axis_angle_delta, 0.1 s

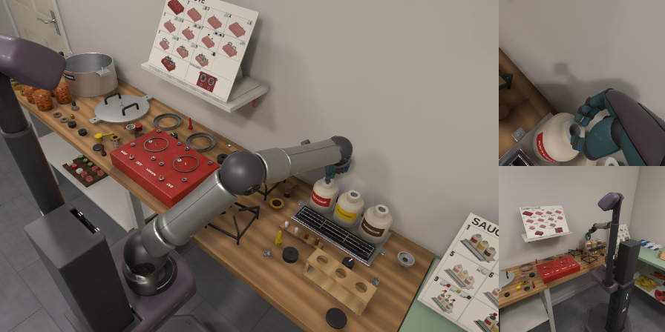R 680 -199 149, 0 0 -100, 97 26 0, 20, tips 15 29 124, 24 64 125, 6 65 125, -10 40 61, -21 39 56. Base. Camera -200 -519 942, 60 46 -65, 64 -77 5

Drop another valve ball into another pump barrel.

position: -0.1 0.2 0.5; rotation: 0.04 0.12 -0.99 0.5; gripper: 2.3; thumb: 0.0 -0.3 0.0; index: 0.0 0.2 0.0; middle: 0.0 0.2 0.0; ring: 0.0 0.0 0.2; little: 0.0 0.0 0.2
